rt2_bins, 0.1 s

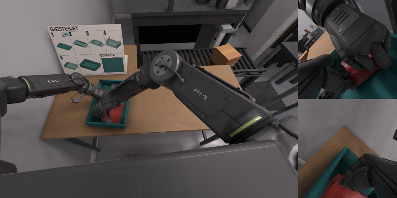R 398 217 836, 0 -1 -100, 20 98 -1, 0, tips 14 33 105, 18 45 106, 5 44 106, -10 39 103, -23 40 92. L 480 199 837, 0 0 -100, 20 98 0, 0, tips 15 -32 105, 18 -44 106, 3 -42 106, -11 -38 103, -23 -40 91. Base. Head -7 60. Camera 121 -6 1470, 49 -6 -87, -12 -99 0

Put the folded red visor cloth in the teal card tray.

0 128 131 126 128 128 128 255 128 128 128 128 128 128 128 128 128 128 128 128 128 128 128 129 131 126 128 128 128 254 128 128 128 128 128 128 128 128 128 128 128 128 128 128 128 128 128 128 128 128
